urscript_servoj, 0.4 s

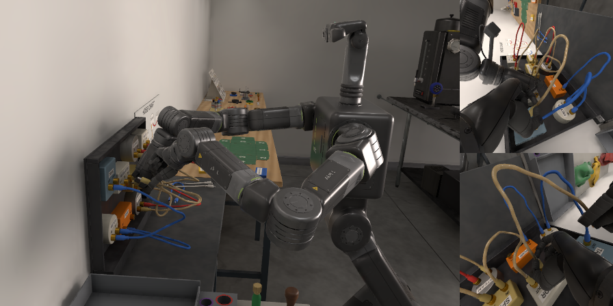R joints 84 -5 -73 57 57 -79 -49, 598 75 1043, 54 -44 -71, 0 85 -53, 0, tips 18 37 106, 20 55 108, 6 45 62, -10 43 55, -22 42 51. L joints 67 56 -55 107 77 -54 -57, 549 203 1095, 71 8 -70, -6 100 5, 0, tips 18 -37 106, 19 -56 108, 6 -45 63, -10 -43 56, -22 -42 51. Torso joints 347. Base. Camera 309 1227 1513, 3 -96 -29, -100 -4 4
servoj([1.4607, -0.0933, -1.2770, 0.9913, 0.9966, -1.3834, -0.8626]) # right
rq_move(255) # right
set_thumb([0.018, 0.037, 0.106]) # right
set_index([0.020, 0.055, 0.108]) # right
set_middle([0.006, 0.045, 0.062]) # right
set_ring([-0.010, 0.043, 0.055]) # right
set_little([-0.022, 0.042, 0.051]) # right
servoj([1.1651, 0.9745, -0.9634, 1.8746, 1.3405, -0.9407, -0.9939]) # left
rq_move(255) # left
set_thumb([0.018, -0.037, 0.106]) # left
set_index([0.019, -0.056, 0.108]) # left
set_middle([0.006, -0.045, 0.063]) # left
set_ring([-0.010, -0.043, 0.056]) # left
set_little([-0.022, -0.042, 0.051]) # left
set_torso([0.347])
set_base([0.000, 0.000, 0.0000])

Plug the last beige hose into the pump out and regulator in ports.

servoj([1.4773, -0.0984, -1.2917, 0.9674, 1.0201, -1.3704, -0.8726]) # right
set_thumb([0.019, 0.044, 0.103]) # right
set_index([0.021, 0.048, 0.104]) # right
servoj([1.1662, 0.9745, -0.9630, 1.8748, 1.3415, -0.9418, -0.9942]) # left
set_thumb([0.019, -0.044, 0.102]) # left
set_index([0.020, -0.049, 0.104]) # left
set_middle([0.006, -0.044, 0.063]) # left
set_ring([-0.010, -0.044, 0.056]) # left
set_little([-0.021, -0.042, 0.051]) # left
set_base([0.000, 0.000, 0.0001])
